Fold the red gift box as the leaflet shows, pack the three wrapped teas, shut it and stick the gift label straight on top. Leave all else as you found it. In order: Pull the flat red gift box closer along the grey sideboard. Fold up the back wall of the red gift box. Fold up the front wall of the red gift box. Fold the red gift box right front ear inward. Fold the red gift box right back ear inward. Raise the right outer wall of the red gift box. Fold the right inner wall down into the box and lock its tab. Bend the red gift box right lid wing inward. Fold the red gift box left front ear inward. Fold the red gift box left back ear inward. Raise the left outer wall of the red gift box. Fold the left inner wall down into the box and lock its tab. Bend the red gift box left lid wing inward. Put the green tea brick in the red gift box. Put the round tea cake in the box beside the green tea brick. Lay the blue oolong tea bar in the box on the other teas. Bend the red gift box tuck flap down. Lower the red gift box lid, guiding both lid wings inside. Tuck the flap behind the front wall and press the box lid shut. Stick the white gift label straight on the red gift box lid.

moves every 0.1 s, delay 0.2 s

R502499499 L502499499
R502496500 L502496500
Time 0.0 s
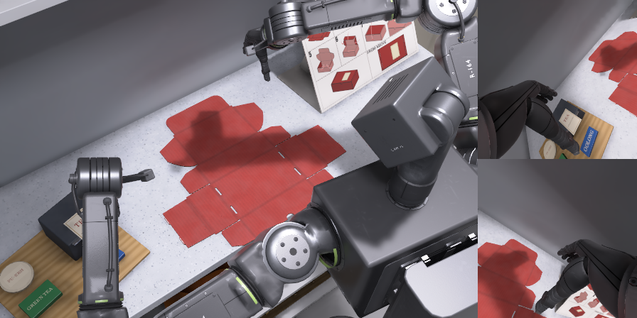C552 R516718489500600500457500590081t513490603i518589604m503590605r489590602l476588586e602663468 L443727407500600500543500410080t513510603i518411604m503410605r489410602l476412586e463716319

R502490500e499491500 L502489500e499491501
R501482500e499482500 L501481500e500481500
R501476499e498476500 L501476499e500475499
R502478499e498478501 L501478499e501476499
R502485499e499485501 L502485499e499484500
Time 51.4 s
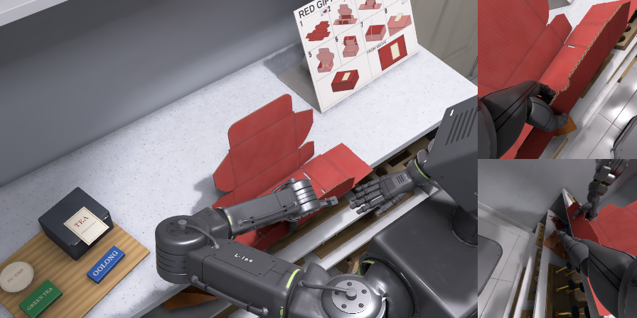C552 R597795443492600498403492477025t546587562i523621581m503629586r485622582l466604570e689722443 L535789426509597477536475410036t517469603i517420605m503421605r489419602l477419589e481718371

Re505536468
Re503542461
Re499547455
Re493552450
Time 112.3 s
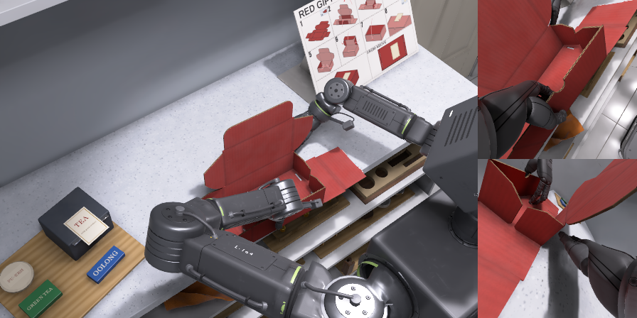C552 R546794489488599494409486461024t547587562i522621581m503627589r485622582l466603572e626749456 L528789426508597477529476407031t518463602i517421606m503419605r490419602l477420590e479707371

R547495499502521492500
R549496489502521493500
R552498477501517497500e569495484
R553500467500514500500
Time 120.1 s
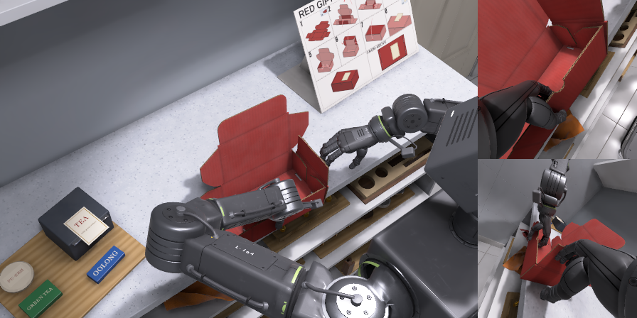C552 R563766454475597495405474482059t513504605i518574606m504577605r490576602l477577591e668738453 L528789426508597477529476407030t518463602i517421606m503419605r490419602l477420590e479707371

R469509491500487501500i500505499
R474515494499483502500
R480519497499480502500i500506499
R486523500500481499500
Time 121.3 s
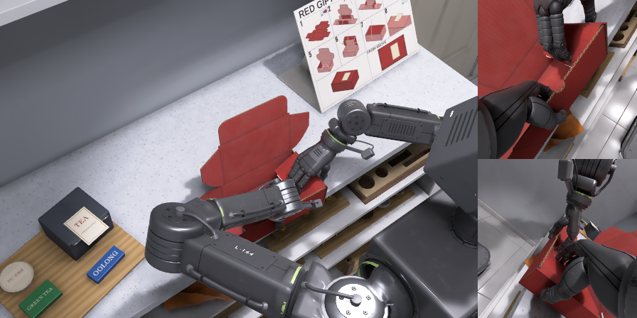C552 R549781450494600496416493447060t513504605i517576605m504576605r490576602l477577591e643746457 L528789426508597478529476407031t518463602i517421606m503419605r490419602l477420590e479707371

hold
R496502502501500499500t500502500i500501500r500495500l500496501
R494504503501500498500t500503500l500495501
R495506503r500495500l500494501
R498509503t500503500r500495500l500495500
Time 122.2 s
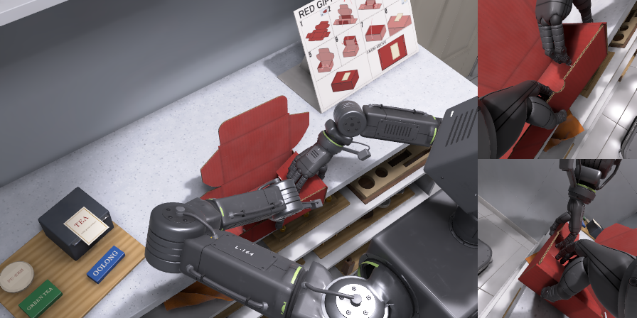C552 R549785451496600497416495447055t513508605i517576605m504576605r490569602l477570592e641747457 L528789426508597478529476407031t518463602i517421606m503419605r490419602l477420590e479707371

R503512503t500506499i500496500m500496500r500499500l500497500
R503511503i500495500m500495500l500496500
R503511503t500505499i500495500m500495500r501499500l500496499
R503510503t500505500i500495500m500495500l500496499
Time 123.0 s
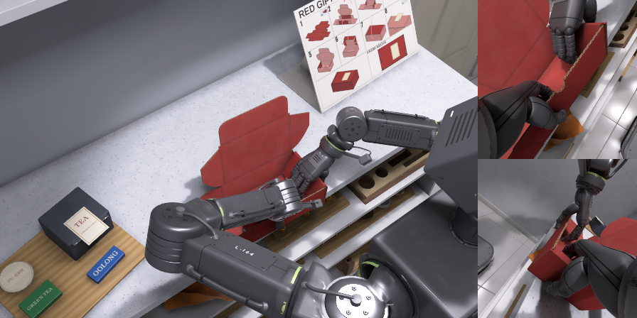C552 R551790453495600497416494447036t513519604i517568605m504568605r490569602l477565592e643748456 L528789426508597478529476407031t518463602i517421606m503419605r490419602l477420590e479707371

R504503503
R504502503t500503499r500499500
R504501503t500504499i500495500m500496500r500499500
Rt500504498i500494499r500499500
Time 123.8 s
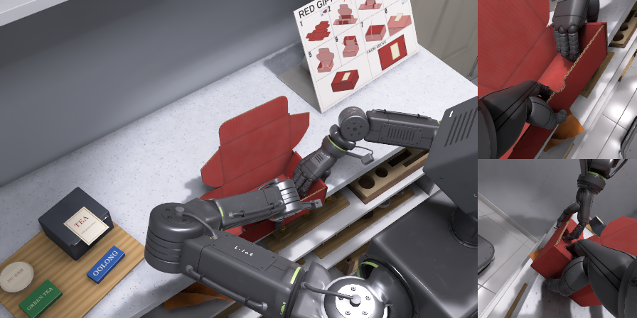C552 R552791453495600497416494447030t513525603i517567605m503567605r489567602l477563592e644748456 L528789426508597478529476407031t518463602i517421606m504419605r490419602l477420590e479707371

Rt501509498i500488499m500491499r500498500l500497500
Rt501510497i500487498
Rt501511496i500486498m500490498r500497500l500497500
Rt501513496i500486498m500490498r500497500l500499500
Rt501514496i500485498m500489498l500498500
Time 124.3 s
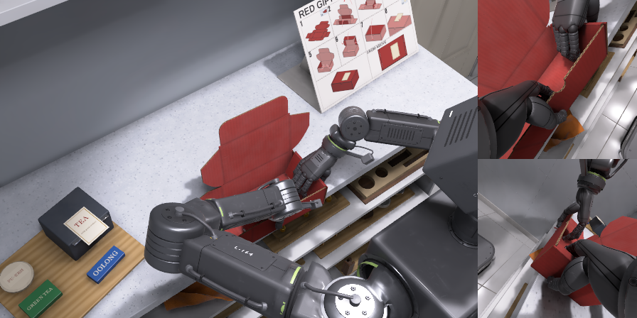C552 R552791454496600497416495447027t513526603i517566605m503566606r489566602l477562592e644748456 L528789426508597478529476407031t518463602i517421606m504419605r490419602l477420590e479707371

Rt501515495i500485497r500497500
Rt502516494r500497499
R501499502t502517493i500485496m501490497r500496499l501498500
Rt502518493i499484497
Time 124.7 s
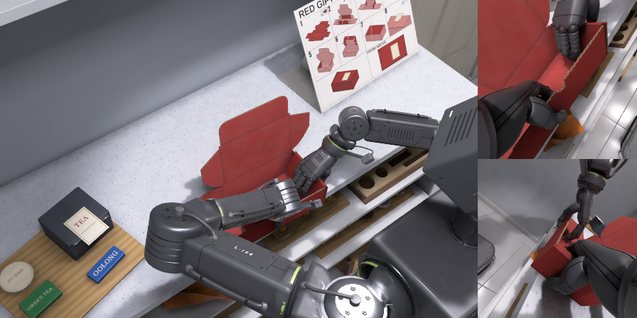C552 R552791454496600497416495447025t513527603i518564606m503565606r489565602l476561592e644748456 L528789426508597478529476407031t518463602i517421606m504419605r490419602l477420590e479707371

Rt502519493m501489497
Rt502521492i499482496m500488497
Rt502522490i500481495m500487496
Rt502524490i500480495
Rt503525489m501486497r500496500l500498500
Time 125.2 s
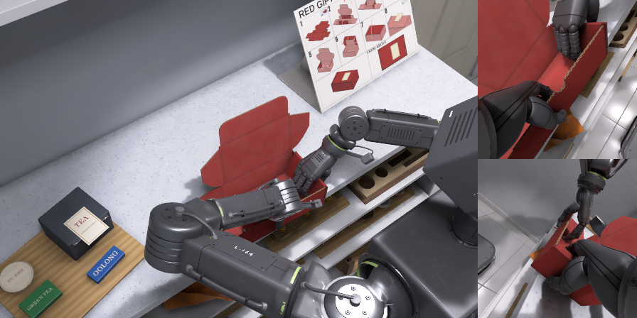C552 R552791454496600497416495446024t513527603i517564606m503564606r489564602l477561592e644748456 L528789426508597478529476407031t518463602i517421606m504419605r490419602l477420590e479707371

hold
Rt503526487i500479494m500486496
Rt503527486r501496499l500498500
Rt503528486i499478494m500486495r501495499
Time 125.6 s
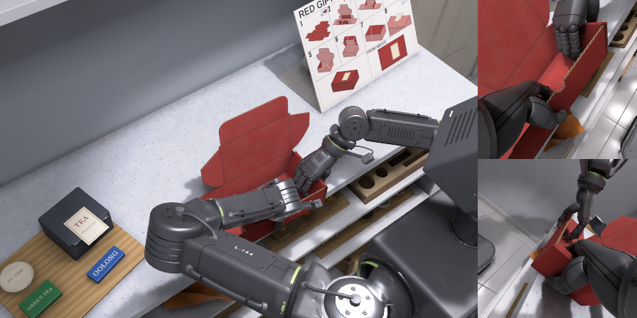C552 R552791454496600497416495446022t513528603i518563606m503563606r489563602l477560592e644748456 L528789426508597478529476407031t518463602i517421606m504419605r490419602l477420590e479707371

Rt503529485i499478493m501485495
hold
Rt504530484i500477493l500497500
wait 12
R500499500t501517494i499488498m500492498r500498500l500499500
R499498500t500499500i500499500m500499500r500499500l500501500
R498498499i500501500m500501500r500501500
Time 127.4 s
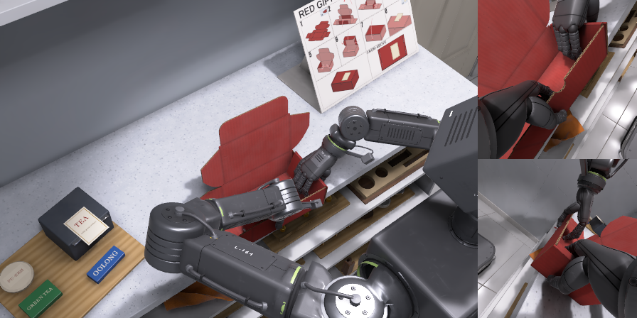C552 R552791454496600497416495446022t513528603i518562606m504562606r490562602l477559592e644748456 L528789426508597478529476407031t518463602i517421606m503419605r490419602l477420590e479707371

R497499499t500499500i500501500m500501500r500502500l500502500
R497499499t500500499i500501499m500502499r500502500l500502500
R496499498t500500499i500502499m500502499r500503500l500503500
R496499498t500493500i500503500m500503499r500504500l500505500
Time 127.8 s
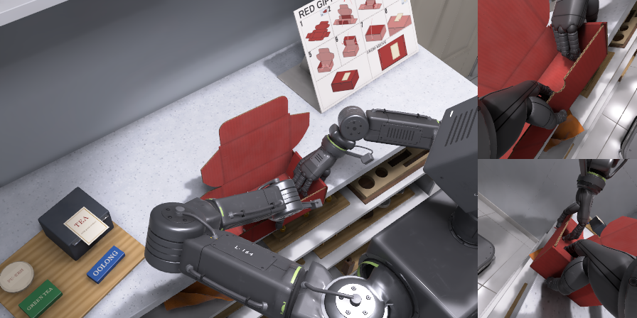C552 R552790453496600497416495447029t513524604i518565606m504565606r490564602l477561592e644748456 L528789426508597478529476407031t518463602i517421606m503419605r490419602l477420590e479707371

R495499498t500492500i500503500
R496499498t499492501r500501500
R496500498t499496501i499498500m500498500r500497500
Rt500504500m500499500r500495500l500499500
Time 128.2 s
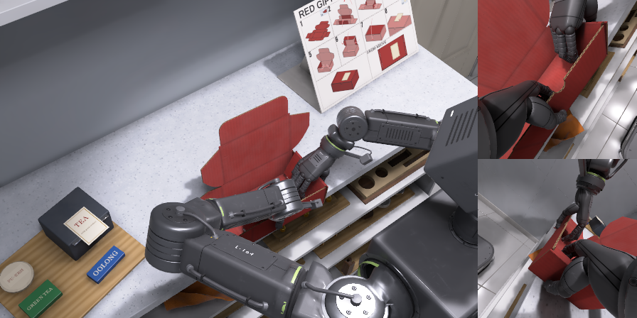C552 R551790453496600497416495447039t513516604i518568605m504568605r490568602l477566592e643748456 L528789426508597478529476407031t518463602i517421606m503419605r490419602l477420590e479707371

Rt501510499i499496500m500498500
Ri500497500l500498500
Rt500511498i500496499m500498499
Rt500512498i500495499m500497499r500498500l500498500
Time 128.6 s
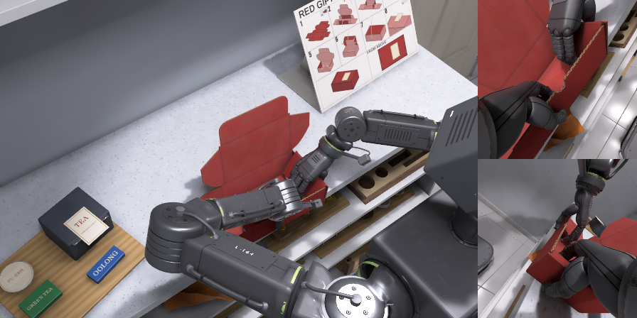C552 R550790452496600497416495447039t513515604i517566605m504567605r490564602l477565592e642748456 L528789426508597478529476407031t518463602i517421606m503419605r490419602l477420590e479707371

Rt501513498
Rt501514497i500496500m500498500r500498499
Rt501515497i500495500m500498500r500498499l500499500
Rt501513497i500497499
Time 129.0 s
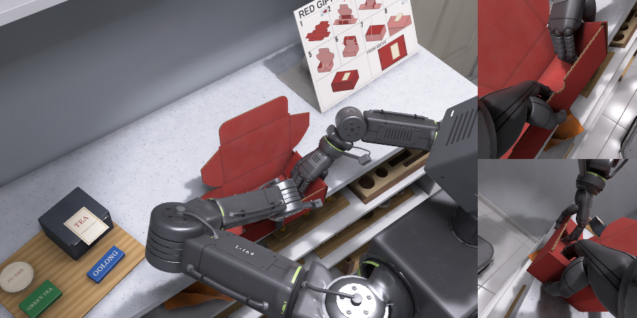C552 R550790453496600497416495447034t513517604i517563605m504564604r490563602l477563592e642748456 L528789426508597478529476407031t518463602i517421606m503419605r490419602l477420590e479707371

Rt500509499i500499500m500500501
Rt500507499i500501500
Rt500504499i500502500m500502500r500501501 Lt500497499i500499500m500498500l500499500
Rt500504499i500502500 Lt500499500i500499500m500499500
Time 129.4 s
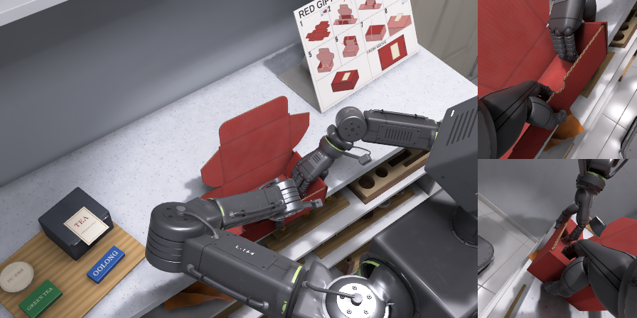C552 R550790453496600497416495447032t513518604i517562605m504563605r490561601l477563592e642748456 L528789426508597477529476407031t518463602i517421606m503419605r490419602l477420590e479707371

Rt500503500 Lt500501500r500499500
Lt500501500i500498500m500498500r500498500l500499499
Rt500503500 L500501496500500501500t500502500i500496500m500497500r500497500l500498499
Ri500501500 L500482494510500504500t500502500m500495500r500496500l500497499
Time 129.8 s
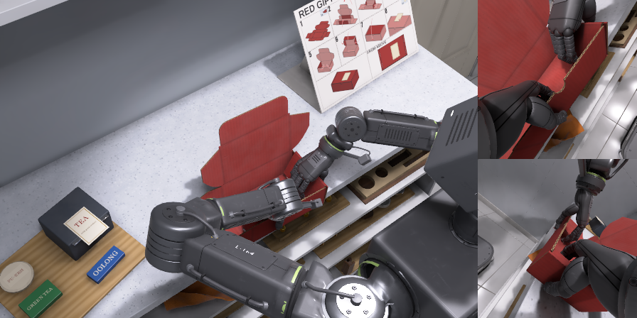C552 R550790452496600497416495447036t513516605i517564605m504565605r490563602l477563592e642748456 L528789426508597478529476407032t518465602i517422606m503420605r490419602l477419589e479707371

L499462494519503506500t498516501i500491498m500490500r500493500l499494497e489488479
L497442497525508506500t497528502i501492498r500494500l499495497e485476470
Rm500501500 L496431502525513505500t496530502i501494498m500496500
Rt500502500 L496425511523514504500t497522501l500498499
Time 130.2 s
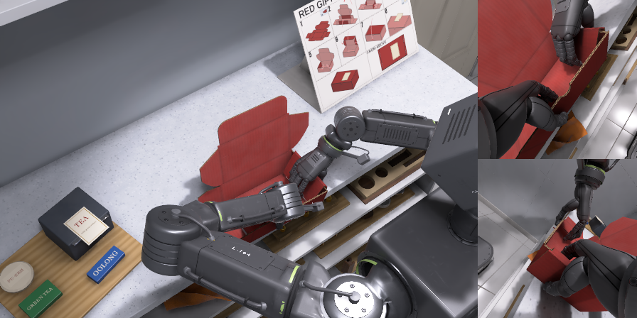C552 R549790453496600497416495447036t513517605i518565605m504565605r490563602l477563592e643748456 L527783426503599490528489405048t517474603i517415605m503412605r490412602l477415587e476704365

L496422520522513504500t498512500m500502500r500501500l500499500e492466472
L495420526522511503500m500503500r500503500l499500500e495467475
L495419530522510503500i500501500m500504500r500504500l500502501e497468478
L496418530522510502500i500502501m500504500r500504500l500503501e499471480
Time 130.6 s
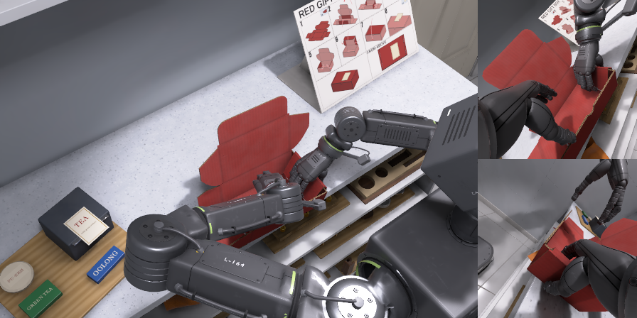C552 R550790452496600497416495447036t513517605i518565605m504566605r490563603l477563592e643748456 L525760430498599516514516402077t513501605i518411604m503411605r490411602l477414587e473693355

L495427535520509502500i500503501m500504500r500504500l500503502e502476490
L492444543515507501500i500504501m500504500r500504500l500503502e504482503
L489466553510504500500i500505501m500504501l500503502e508489520
L487483560i500505500m500503500l500501501
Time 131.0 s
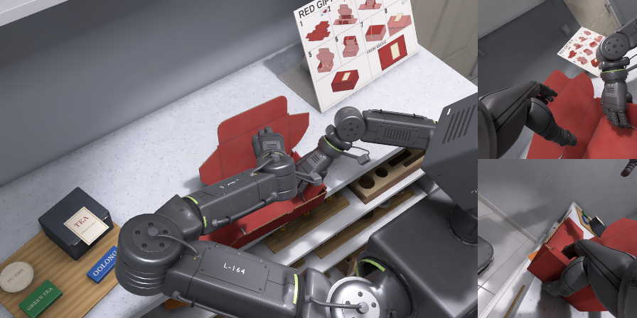C552 R550790452496600497416495447036t513517605i518565605m504566605r490563603l477563592e643748456 L524734442499592538503538408074t513502605i518413605m503416605r490416602l477417588e473684351

L487500557503501500500
L490517543
L495530525
L501536506
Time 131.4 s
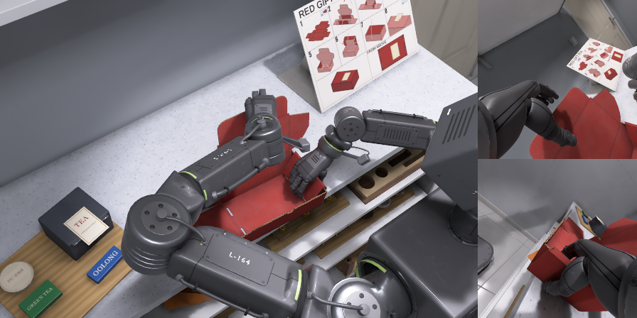C552 R550790453496600497416495447036t513517605i518565605m504566605r490563603l477563592e643748456 L519729460500590543500543410070t513502605i517419605m503419605r490418602l477419590e476684361

L507531491
L513520479e496516496
L517510472
L519504469
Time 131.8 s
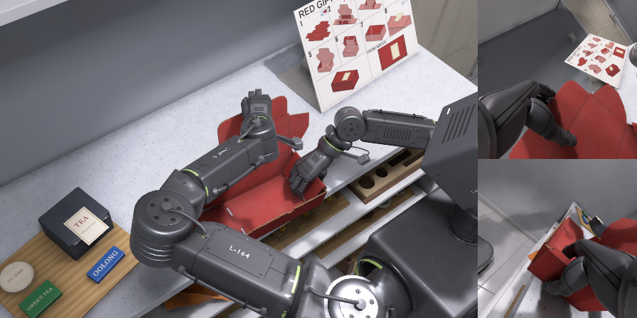C552 R550790453496600497416495447036t513517605i518565605m504566605r490563603l477563592e643748456 L519739463500590544500544410070t513502605i517419605m503419605r490418602l477420590e476692363

L520501468
L520500468
L517500473
L511500482
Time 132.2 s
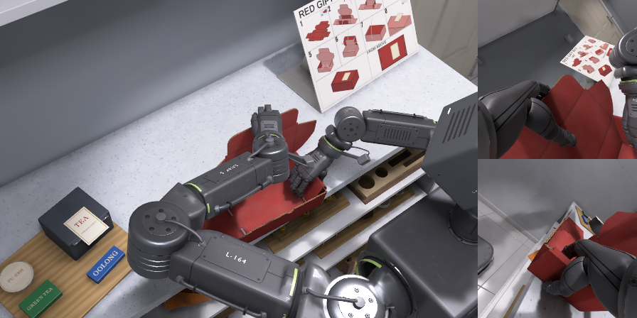C552 R550790453496600497416495447036t513517605i518565605m504566605r490563603l477563592e643748456 L525741454500590544501544410070t513502605i517419605m503419605r490418602l477420590e474694360

Li500501501
hold
hold
hold
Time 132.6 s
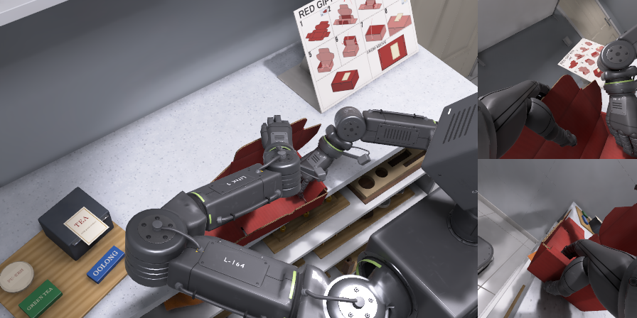C552 R550790452496600497416495447036t513517605i518565605m504566605r490563602l477563592e643748456 L529741448500590544500544410071t513502605i517418605m503419605r490418602l477420590e474695358

L496499506e501495502
L492499513i501502500
L489498519
L488498519
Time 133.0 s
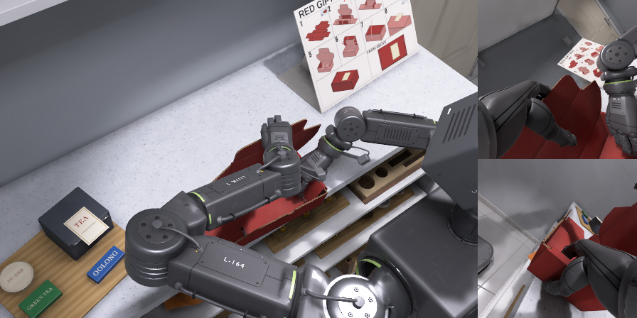C552 R550790452496600497416495447036t513517605i518565605m504566605r490563602l477563592e643748456 L528741449500590544500544410070t513502605i517419606m503419605r490418602l477420590e474694359

L490498516
L492499512
L494499510i499499500
L495499509
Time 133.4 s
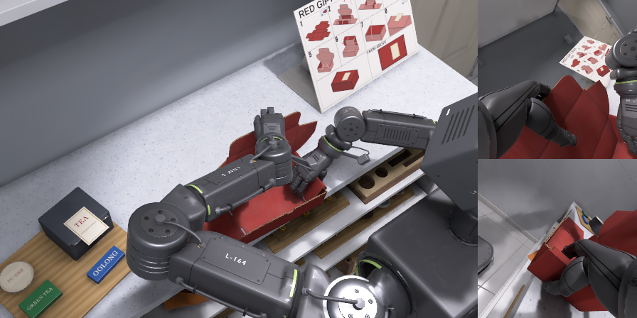C552 R550790453496600497416495447036t513517605i518565605m504566605r490563603l477563592e643748456 L524740455500590544500544410069t513502605i518420606m503419605r490418602l477420590e475693361

L495499508
L495498508
L495496509
L495492510
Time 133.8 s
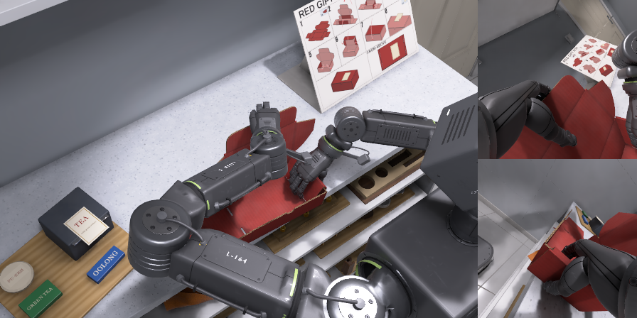C552 R550790453496600497416495447036t513517605i518565605m504566605r490563603l477563592e643748456 L523740458500590544500544410070t513502605i517419606m503419605r490418602l477420590e475693362

L495483509e503484503
L496473506
L500468497499500500500
L505469487498500500500
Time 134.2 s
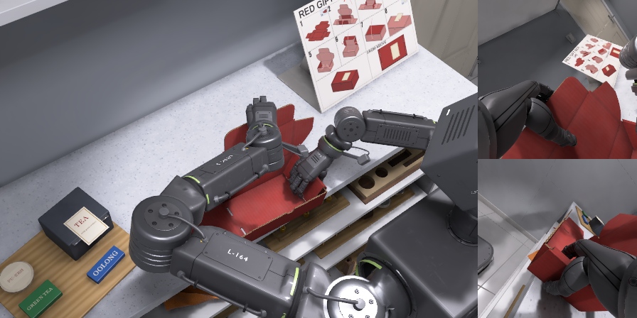C552 R550790453496600497416495447036t513517605i518565605m504566605r490563603l477563592e643748456 L521737462500590544500544410070t513502605i517419606m503419605r490418602l477420590e476689363

L513478470496500500500
L521489455494501500500e498482481
L525500444492501500500e497486479
L523511441490500500500e497491481
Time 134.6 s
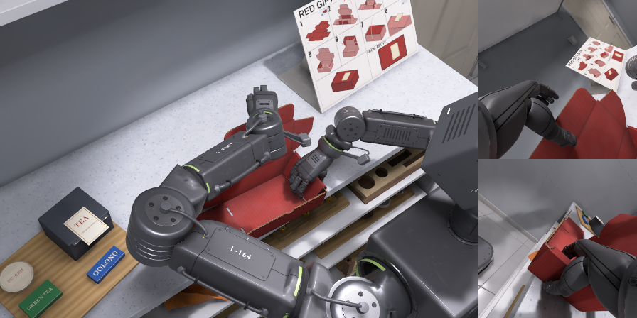C552 R550790453496600497416495447036t513517605i518565605m504566605r490563603l477563592e643748456 L522728457500591542500542409070t513502605i517419606m503419605r490418602l477420590e476682359

L513531449489497500500e495505488
L501552459487493500500e494521497
L492569468487491499500e494531503
L488575472486489499500
